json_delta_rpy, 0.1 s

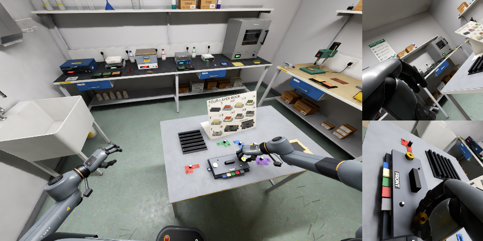R 513 -368 53, 0 0 -100, 35 94 0, 17, tips 17 30 123, 25 63 124, 6 65 123, -13 40 64. L 437 361 172, 59 -27 -77, -69 32 -64, 46, tips 17 -15 123, 26 -78 125, 6 -78 125, -13 -40 67. Base. Head 3 45. Camera 131 3 751, 71 3 -70, 5 -100 0

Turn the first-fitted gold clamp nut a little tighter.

{"right": {"rotation": {"roll": 0.0, "pitch": 0.0, "yaw": -4.6}, "grip": 0.03}}
